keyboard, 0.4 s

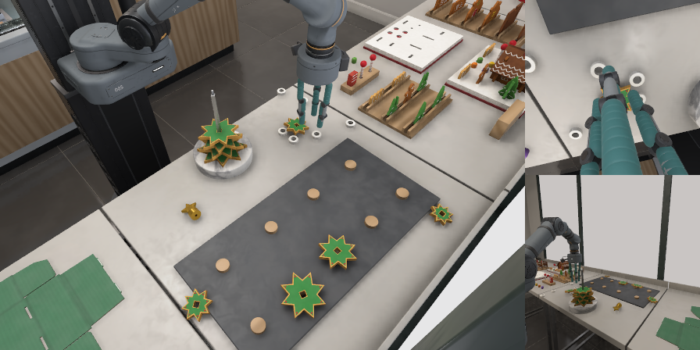R 112 648 738, -1 100 0, -29 0 -96, 40. Base. Camera 725, -3 77 64, 100 3 0

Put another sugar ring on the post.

> d15 f12 w4 q1
